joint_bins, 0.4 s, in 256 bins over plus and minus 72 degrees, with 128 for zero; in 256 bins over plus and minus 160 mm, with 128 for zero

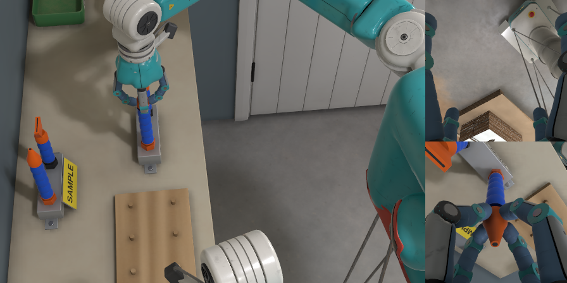R joints 54 79 -46 99 -90 94 126, 447 -436 1024, 1 0 -100, 9 100 0, 16, tips 0 -15 122, 14 0 122, 0 15 122, -16 0 121. L joints 97 37 -69 98 -78 95 -9, 414 61 1108, 0 0 -100, 0 -100 0, 126, tips 0 73 123, 73 0 123, 0 -73 123, -73 0 123. Torso joints 487. Base. Camera 517 348 1965, -14 -57 -81, -97 25 0

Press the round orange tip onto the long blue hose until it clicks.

127 127 127 127 127 126 127 2 128 128 128 128 128 128 128 128 128 128 129 129 128 128 128 127 128 128 128 255 128 128 128 128 128 128 128 128 128 128 128 128 128 128 128 128
